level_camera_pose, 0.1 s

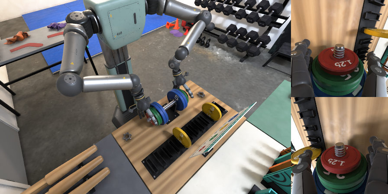R -17 770 456, 31 86 -40, -53 50 68, 126, tips 0 -75 145, 23 75 146, 0 74 147, -23 74 147. L 232 770 650, 33 86 -39, 52 -50 -69, 126, tips 0 75 145, 23 -74 147, 0 -74 147, -23 -74 147. Base. Camera 866, -4 77 64, 100 5 0
R496692364531586460447550568126t500500500i500500500m500500500r500500500 L558693413533586461552450431126t500500500i500500500m500500500r500500500 B500500500

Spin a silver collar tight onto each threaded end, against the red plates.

R490691360531586460448550569126t500504500i500496500m500496500r500497500 L563691417533586462555450433126t500496500i500504500m500504500r500504500
